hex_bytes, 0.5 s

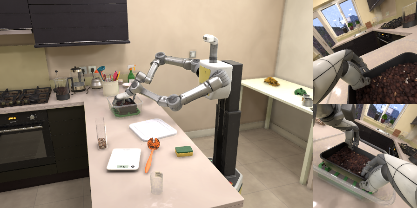R -230 720 2102, 5 97 -23, -93 -3 -37, 16, tips 16 35 134, 25 67 135, 7 67 136, -11 67 131. L -324 717 1946, -27 95 16, 92 21 33, 16, tips 16 -34 134, 25 -66 135, 6 -67 135, -11 -67 131. Base. Camera 791, -1 34 94, 100 2 0

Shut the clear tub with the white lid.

86481065E800800800D848008008008008008008008008008008008008647A766A800800800D88800800800800800800800800800800800800800800800
